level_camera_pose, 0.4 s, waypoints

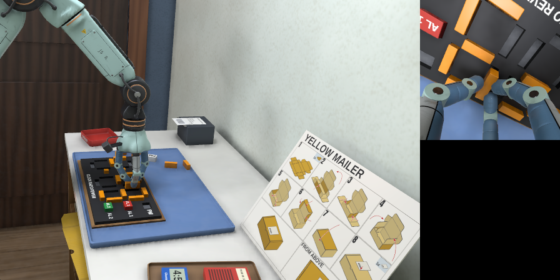R -160 560 1118, 3 100 -6, -35 6 94, 10, tips 0 -17 147, 8 6 146, -10 7 145. Base. Camera 1463, 4 35 94, 99 -10 0
R460640530503600494465506594010t500500500i500500500m500500500 B500500500

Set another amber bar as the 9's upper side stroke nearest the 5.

R460641529503600495465506594000t500507497i499495498m500497499
